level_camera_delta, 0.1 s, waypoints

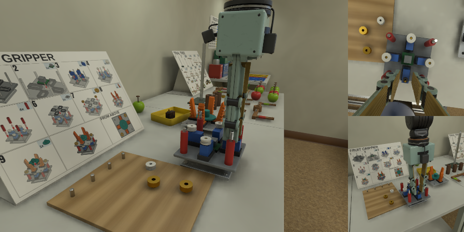R 142 174 450, 0 100 0, 46 0 89, 34. Base. Camera 278, 1 31 95, 100 -2 0

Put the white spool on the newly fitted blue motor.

R494463499499499500500 B500500500
